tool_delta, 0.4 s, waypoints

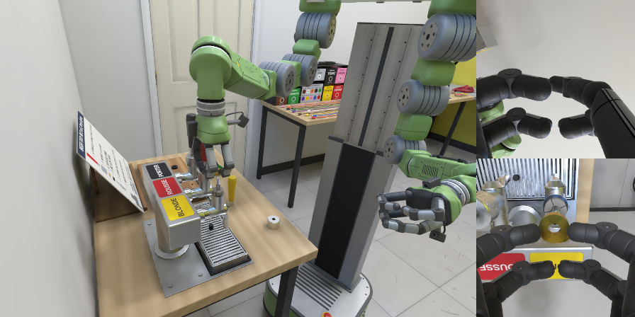R -50 320 553, 0 100 0, 47 0 -88, 20, tips 18 -19 131, 18 17 131, -18 10 128, -18 -9 128. L 297 320 394, -91 16 -39, 32 -35 -88, 0, tips 0 0 147, 18 -11 108, -18 -11 108, -18 11 108. Base. Camera 605, 2 45 89, 100 -4 0

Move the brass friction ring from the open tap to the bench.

R521509496500500500486t500504498i500493497m500500501r500499501 L500500500500500500500i500499501m500499500r500500501 B500500500
